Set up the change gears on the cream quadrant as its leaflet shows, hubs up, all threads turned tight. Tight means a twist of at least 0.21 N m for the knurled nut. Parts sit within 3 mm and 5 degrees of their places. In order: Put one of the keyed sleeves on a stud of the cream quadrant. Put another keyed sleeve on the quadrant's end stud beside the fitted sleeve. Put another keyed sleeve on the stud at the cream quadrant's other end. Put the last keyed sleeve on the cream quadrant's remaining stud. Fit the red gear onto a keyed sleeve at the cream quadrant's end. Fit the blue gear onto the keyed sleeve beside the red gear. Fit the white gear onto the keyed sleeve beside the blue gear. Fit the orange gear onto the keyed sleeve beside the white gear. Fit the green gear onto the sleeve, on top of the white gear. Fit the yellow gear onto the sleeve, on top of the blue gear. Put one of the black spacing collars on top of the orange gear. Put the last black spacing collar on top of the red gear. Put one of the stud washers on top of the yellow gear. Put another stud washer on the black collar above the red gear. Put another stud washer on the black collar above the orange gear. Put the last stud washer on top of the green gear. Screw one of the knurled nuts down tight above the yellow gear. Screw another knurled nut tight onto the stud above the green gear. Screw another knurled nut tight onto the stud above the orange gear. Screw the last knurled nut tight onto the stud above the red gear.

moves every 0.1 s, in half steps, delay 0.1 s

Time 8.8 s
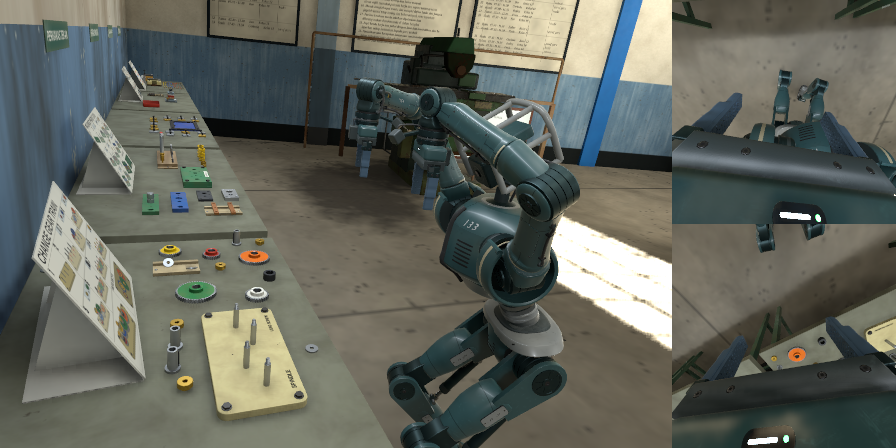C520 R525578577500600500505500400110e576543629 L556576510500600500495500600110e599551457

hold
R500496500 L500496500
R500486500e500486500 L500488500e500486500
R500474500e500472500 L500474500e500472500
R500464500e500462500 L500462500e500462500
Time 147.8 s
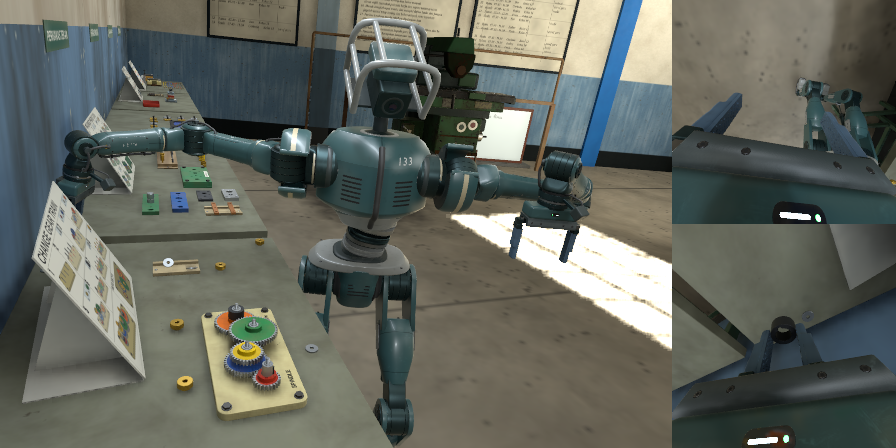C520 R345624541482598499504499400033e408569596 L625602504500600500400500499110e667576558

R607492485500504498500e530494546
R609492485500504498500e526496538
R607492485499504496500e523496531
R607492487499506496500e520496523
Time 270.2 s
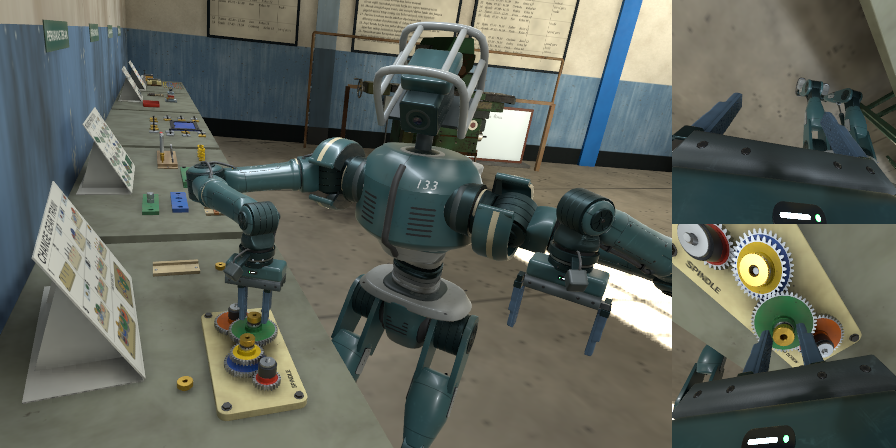C520 R470633463500600500400500493035e430582527 L596602419500600500417500556110e661577440

R500500500500388500500e498490502
R500500500500388500500
R500500500500386500500
R500500500500388500500
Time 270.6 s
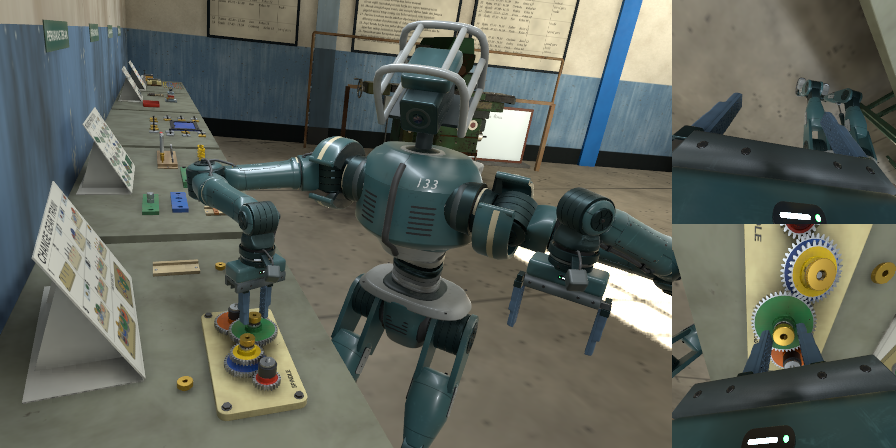C520 R470633463500600500432500427035e429580527 L596602419500600500417500556110e661576440

R500500500500388500500
R500500500500388502500
R500500500500388502500
R500500500500388500500
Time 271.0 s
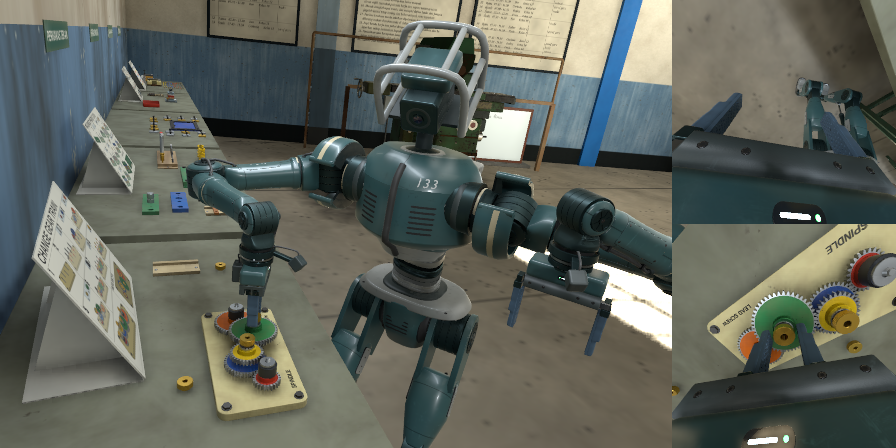C520 R470633463499600499521500402035e429580527 L596602419500600500417500556110e661577440

R500500500502386500500
R500500500502386500500e500492498
R500500500500388500500
R500500500500398500480
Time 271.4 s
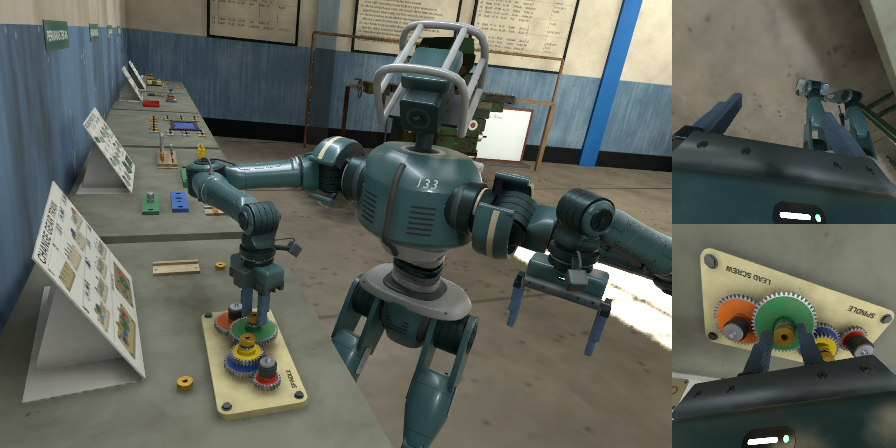C520 R470633463500600500588500453035e429579527 L596602419500600500417500556110e661577440

R500500500500436500500
R500500500500478500500
hold
R500500500500508500500
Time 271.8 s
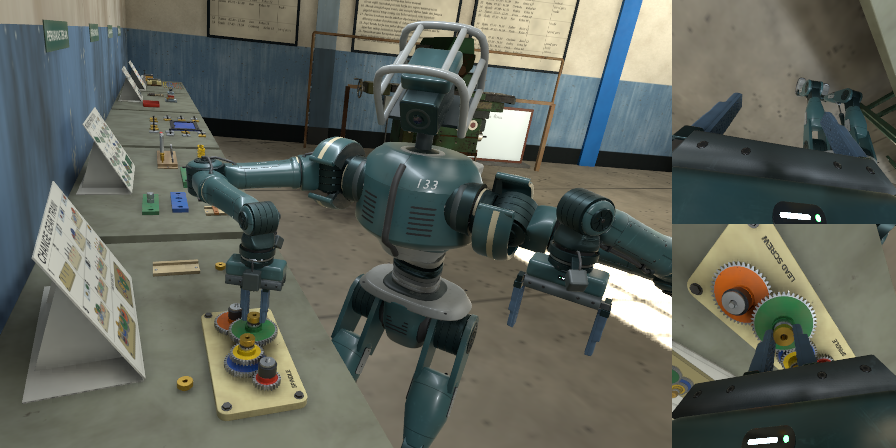C520 R470633463500600499600500490025e429579527 L596602419500600500417500556110e661577440

R500500500500548500500
R500500500500590500500
R500500500500608500500e498498502
R500500500500612500500
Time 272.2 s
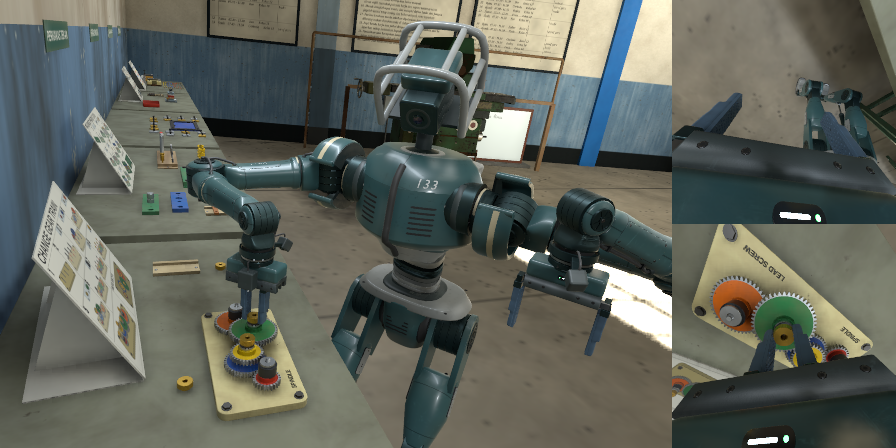C520 R470633463500600499585500447025e429579527 L596602419500600500417500556110e661577440

R500500500500612500500
R500500500500610500500
R500500500500612500500
R500500500500612500500
